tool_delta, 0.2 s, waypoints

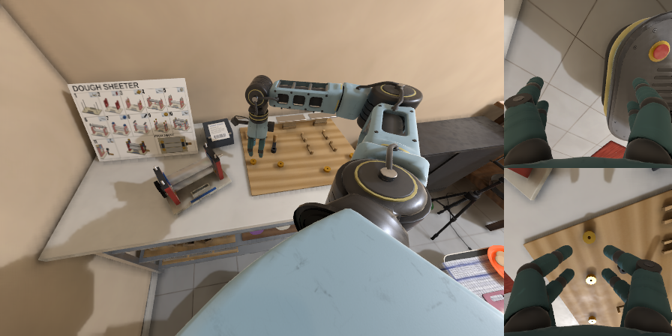R 20 455 455, -1 100 0, 17 1 99, 39, tips 19 -28 131, 19 28 131, -19 28 131, -19 -28 131. L -237 982 -249, 0 100 0, 72 0 70, 112, tips 19 66 131, 19 -66 131, -19 -66 131, -19 66 131. Base. Head -44 52. Camera 1356, 0 78 62, 100 0 0

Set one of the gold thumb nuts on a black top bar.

R492503549500500494499t500500499i500500500m500499500r500501499 L499500500500500500500 B500500500 E501500
